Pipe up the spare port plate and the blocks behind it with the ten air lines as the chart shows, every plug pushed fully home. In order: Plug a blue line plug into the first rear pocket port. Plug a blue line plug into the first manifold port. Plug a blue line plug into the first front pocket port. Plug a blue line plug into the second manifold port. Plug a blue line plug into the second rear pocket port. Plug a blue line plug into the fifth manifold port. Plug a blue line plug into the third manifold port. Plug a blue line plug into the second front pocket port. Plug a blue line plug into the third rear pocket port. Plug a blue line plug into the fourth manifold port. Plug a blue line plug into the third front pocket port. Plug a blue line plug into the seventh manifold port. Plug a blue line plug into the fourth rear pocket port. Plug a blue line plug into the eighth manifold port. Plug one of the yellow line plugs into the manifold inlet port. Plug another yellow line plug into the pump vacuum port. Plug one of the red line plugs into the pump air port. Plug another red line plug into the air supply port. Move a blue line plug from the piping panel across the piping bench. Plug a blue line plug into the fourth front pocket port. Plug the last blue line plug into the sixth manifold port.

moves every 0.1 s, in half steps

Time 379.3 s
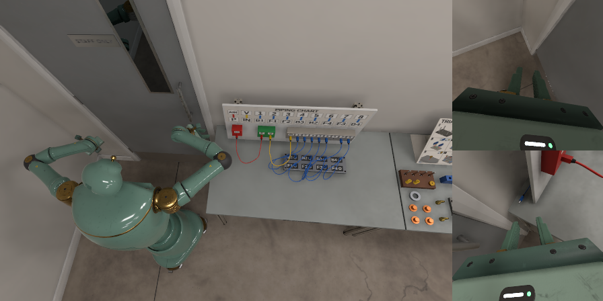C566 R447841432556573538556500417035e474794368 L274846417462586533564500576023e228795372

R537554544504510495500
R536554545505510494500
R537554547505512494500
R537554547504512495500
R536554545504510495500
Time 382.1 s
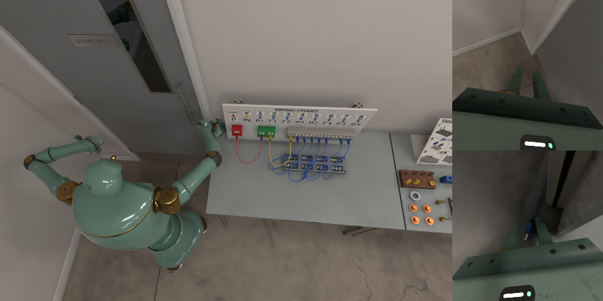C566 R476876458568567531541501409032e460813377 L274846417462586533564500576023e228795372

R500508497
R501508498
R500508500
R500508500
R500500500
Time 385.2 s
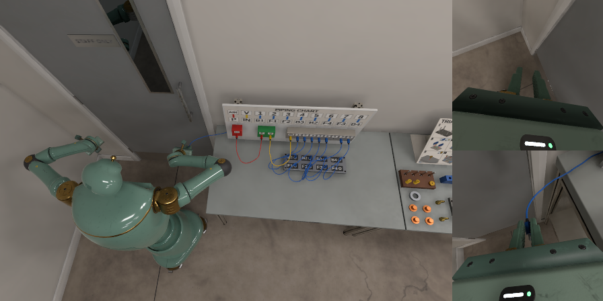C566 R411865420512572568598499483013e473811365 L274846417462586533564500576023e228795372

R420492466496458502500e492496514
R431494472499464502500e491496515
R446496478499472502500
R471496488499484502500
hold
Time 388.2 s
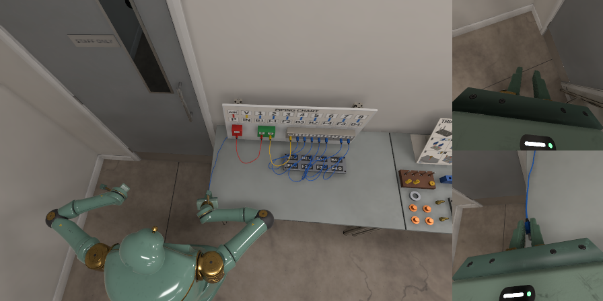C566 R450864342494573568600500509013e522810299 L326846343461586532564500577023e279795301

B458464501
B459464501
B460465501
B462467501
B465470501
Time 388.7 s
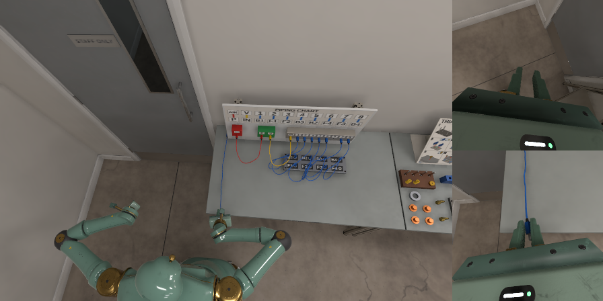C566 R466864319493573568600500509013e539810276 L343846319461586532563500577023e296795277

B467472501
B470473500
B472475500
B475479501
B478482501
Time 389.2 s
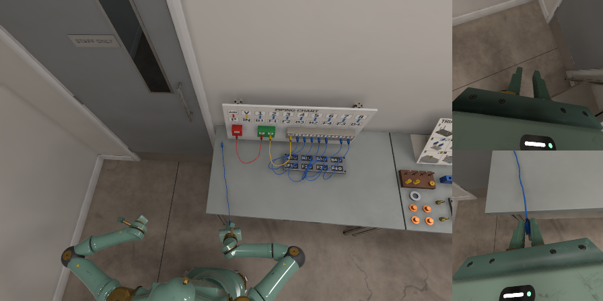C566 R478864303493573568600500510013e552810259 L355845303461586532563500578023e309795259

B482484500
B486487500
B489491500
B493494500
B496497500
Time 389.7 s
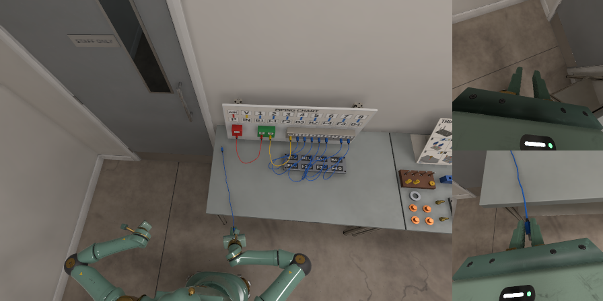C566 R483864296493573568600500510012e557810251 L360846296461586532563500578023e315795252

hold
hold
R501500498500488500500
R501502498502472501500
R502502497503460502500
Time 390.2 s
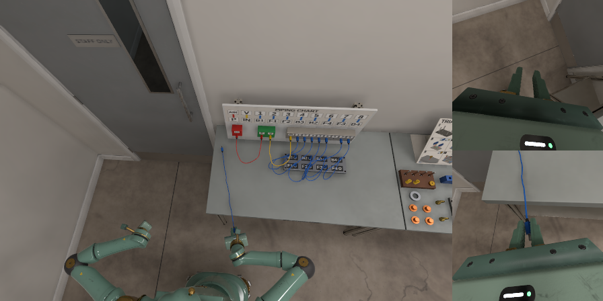C566 R483865296484573566597500523012e560808248 L360846296461586532563500578023e315795251

R504502495503452502500
R505502494503448502500
R505502494503448502500
R504500495503456502500
R502500497503470502500
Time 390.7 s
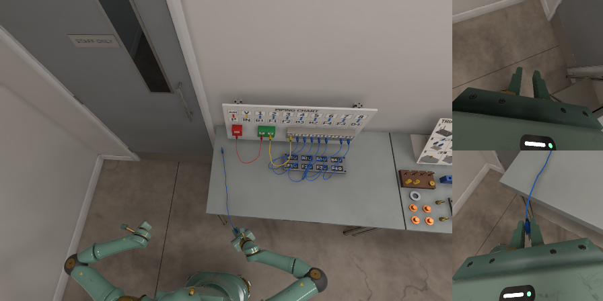C566 R485866295457571556579500562012e570801237 L360846296461586532563500578023e315795251

R501500498502484501500
hold
hold
hold
B500499500
B500495500
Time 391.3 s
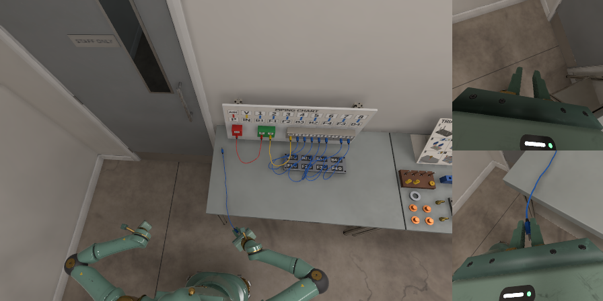C566 R485866295454571554576500565012e570799236 L360846296461586532563500578023e315795251

B501490500
B503485500
B504479499
B504474499
B505469499
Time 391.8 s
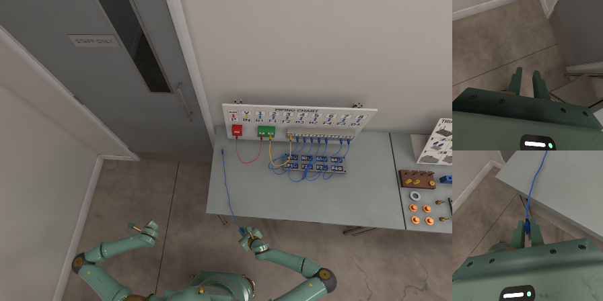C566 R494866296454571554576500565012e580799237 L370846297461586532563500577023e325795252

B506465499
B506460499
B507455499
B508452499
B508448499
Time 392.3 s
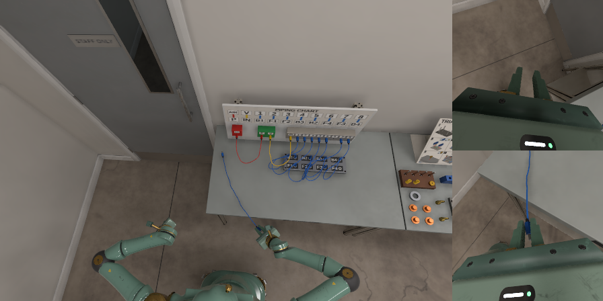C566 R518866297455571554576500565012e603799238 L393846299461586532564500577023e348795255

B508445498
B509442498
B510439498
B510436499
B511434499
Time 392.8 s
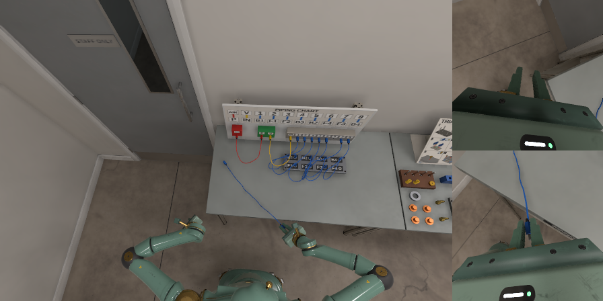C566 R551866300455571554577500564012e636799240 L427846302462586532564500577023e381795258

B511434498
B511433498
B511432498
B511431498
B510431498
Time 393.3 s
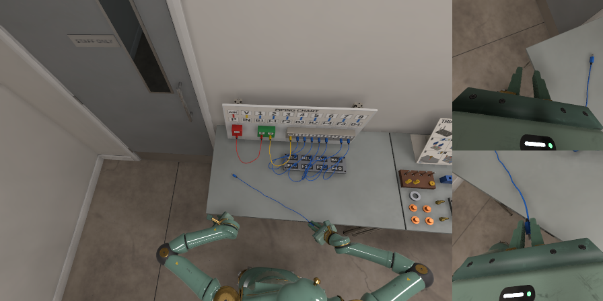C566 R590866302455571555577500564012e674799242 L465846306462586533565500576023e419795262

B510432498
B511433498
B511434498
B510437499
B509439499
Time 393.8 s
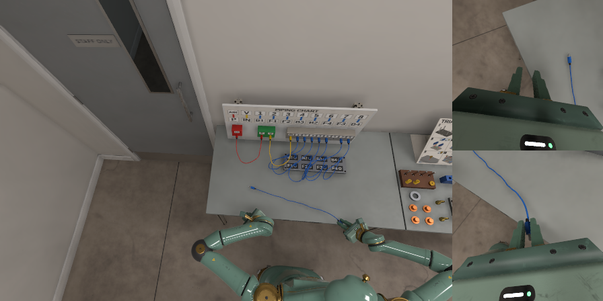C566 R627866305456571555578500563012e711799244 L503846309462586533565500576023e456795265

R498498499500500500500 B509442498
B509445498
B509448499
B508452499
B507455499
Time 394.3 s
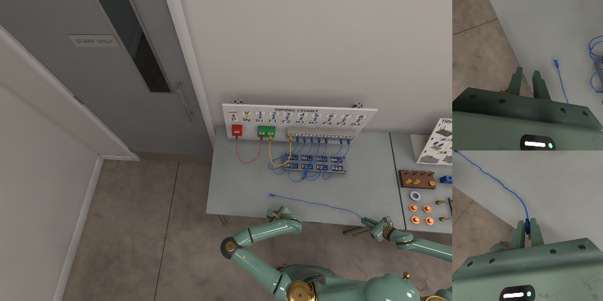C566 R658866306456571555578500563012e741799245 L533846311462586533565500576023e486795268

B506460499
R498498499 B505464499
B505469499
B505474499
B503479499
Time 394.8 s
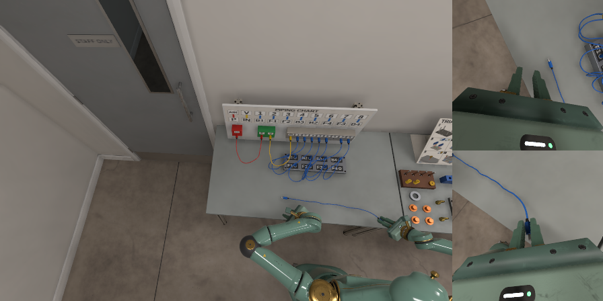C566 R677866307456571555578500562012e760799245 L553846312462586533566500575023e506795269

B502484500
B502490500
B501495500
hold
hold
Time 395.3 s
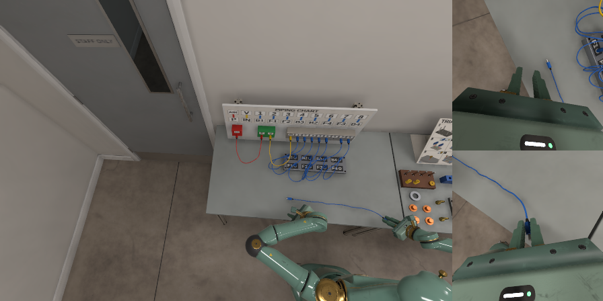C566 R682866307456571555578500562012e766799245 L558846313462586533566500575023e511795269

hold
hold
R497508513500496500500
R495516526500492500500
R493520532500492500500
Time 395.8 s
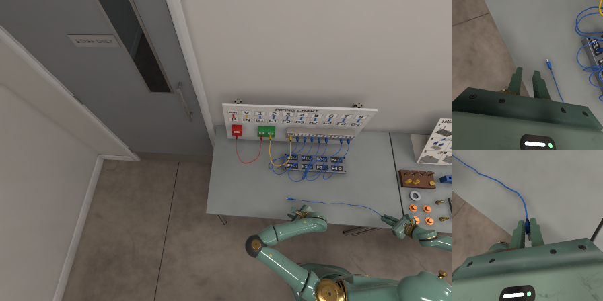C566 R681868310454571554576500565012e764799248 L558846313462586533566500575023e511795269

R496520532500492500500
R497524530500490500500
R496526528500490500500
R495528519500490500500
R497528510501492498500
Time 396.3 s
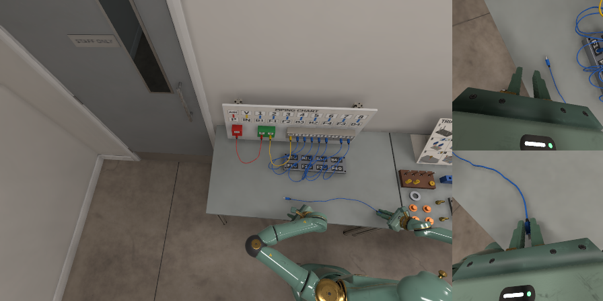C566 R680875318450571549570500571012e760799256 L558846313462586533566500575023e511795269

R501516506
R500506500502498501515
R501500498
hold
hold
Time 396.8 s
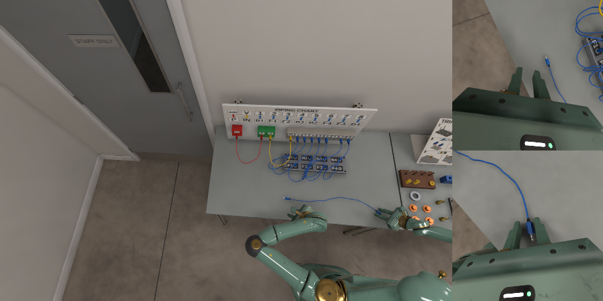C566 R680877318448570549568500573027e759801256 L558846313462586533566500575023e511795269

R501496498
R504478495
R509458489
R528450474
R546452457
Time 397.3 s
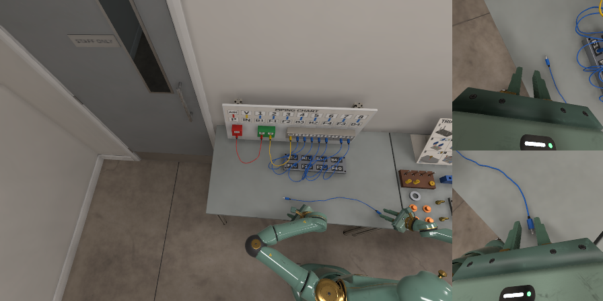C566 R684868314449570549569499573027e762794252 L557846313462586533566500575023e511795269

R542462459
R526476472
R514488485
R508494493
hold
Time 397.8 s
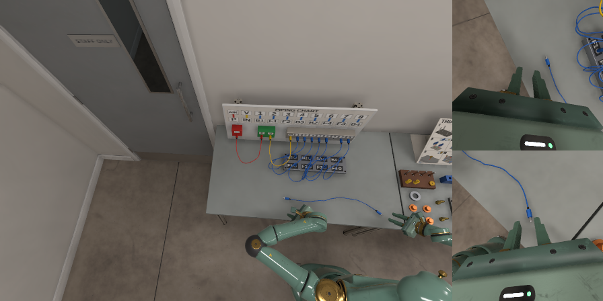C566 R690864309448570549568500573027e767788243 L557846313462586533566500575023e511795269

hold
hold
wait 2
R501498496492512501500 L521508486500494503500
R503496492482524501500e504506495 L545518471502486504500
R507494491475532503500e502510494 L565528462504478505500
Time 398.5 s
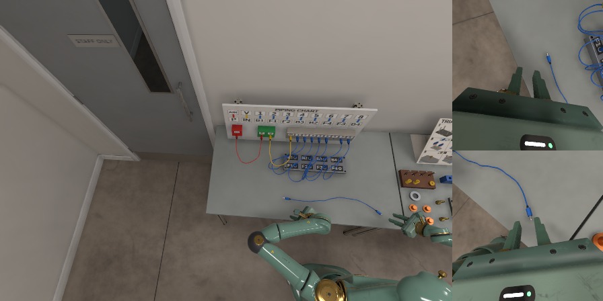C566 R690863308452574548575505566027e767789243 L562848310459585532562500578023e515795275

R510494487469538504500 L579534453504474508500
R508492486468542503500 L583534448504472511500
R508492486468544503500 L582534447503472510500
R508492486468544503500 L583534445504472508500
R507492485468542503500 L586536445504470508500
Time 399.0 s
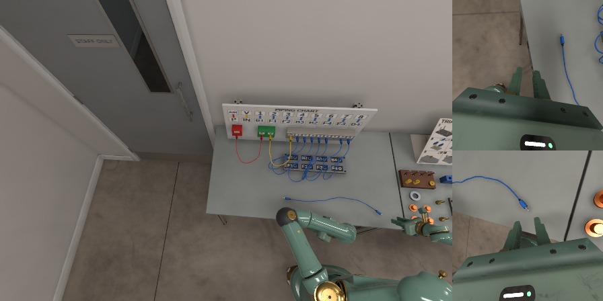C566 R693861305467586540593522528027e766787245 L584857296444579524541501591023e549788299

R505492484468542503500 L584536446504470508500e641510533
R505492484468544503500 L580534448502474507500e626520517
R506494482469546501500 L567528456501478506500e600518504
R507494481471546498500 L550518468500484503500e570514498
R507494481472546496500 L527510481500490500500
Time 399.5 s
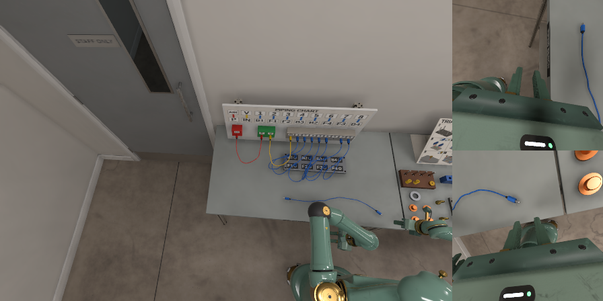C566 R695860300480595525595525480027e763782250 L603865284434574513519500598023e581791303

R506494482474546495500e478468528
R507494481475548493500e476472527
R507496478475548490500e486490522
R508496476476548489500
R507498478479548488500
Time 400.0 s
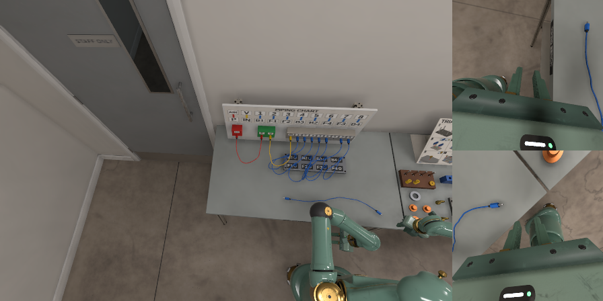C566 R697859294494600508576510436027e759777256 L604866283434574512518500598023e582792303

R507498478481548485500
R508498476481548483500e479492524
R508498476482548481500e476494527
R507500475482546481500e474492528
R508502476484546478500e479496524
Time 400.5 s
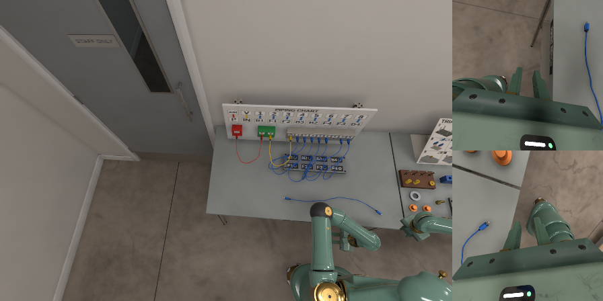C566 R699859288509599489540487409027e752773263 L604866284434574512518500598023e582791303

R508502476487548477500e476492524
R507504478490548474500e475500526
R506504479491546473497e471502528
R506506479492544471497e472502526
R506508479496544469500e468506528
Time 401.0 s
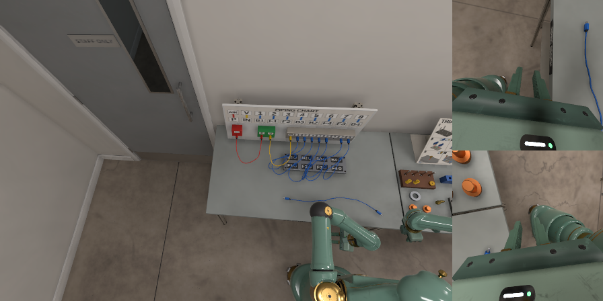C566 R702860282524593473492474404024e745773270 L604865284434574512518500598023e582791303

R507510481498542466500e468510528
R508510483500542464500e466506527 L500500500
R507510485500540464500e464510527
R505512484501538463500e466520527
R505512484501538463500e465520526
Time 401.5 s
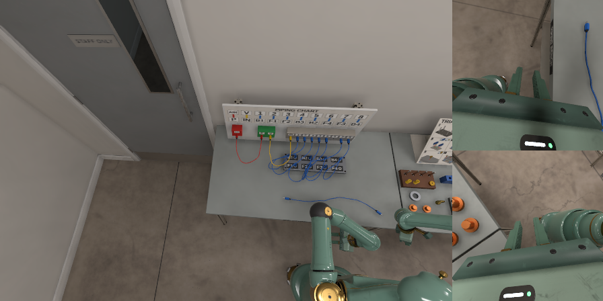C566 R703863278541582460449484416024e736776278 L604866283434574512518500598023e582792303

R504512485501536463500e467518523
R503508487500530470500e478522516
R501506488502522478500e491522508
R501502496501512488500e494514505
hold
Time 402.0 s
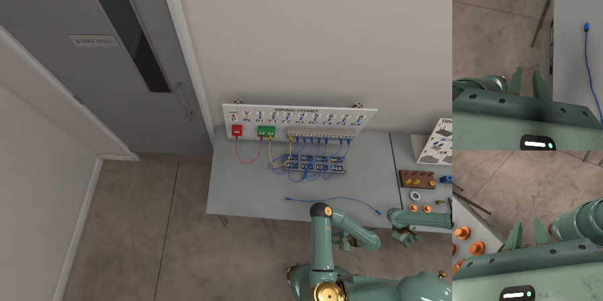C566 R704865275548572449427500431024e731781282 L604866284434574512518500598023e582792303

R500500500
R500500497
hold
B502501500
B504503500
